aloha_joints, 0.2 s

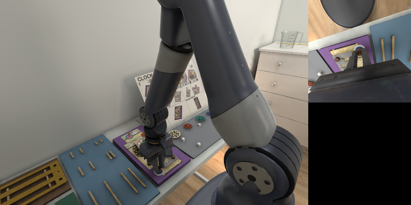R joints -8 34 121 -1 24 8, 348 38 43, 0 -1 -100, -2 100 -1, 17. Torso joints 513. Base. Camera -15 310 537, 71 -54 -46, -63 -77 -7
[-0.135, 0.600, 2.120, -0.020, 0.423, 0.136, 0.15, 0.513, 0.000, 0.000, 0.000]

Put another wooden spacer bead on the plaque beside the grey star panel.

[-0.137, 0.626, 2.120, -0.021, 0.396, 0.139, 0.00, 0.513, 0.000, 0.000, 0.000]
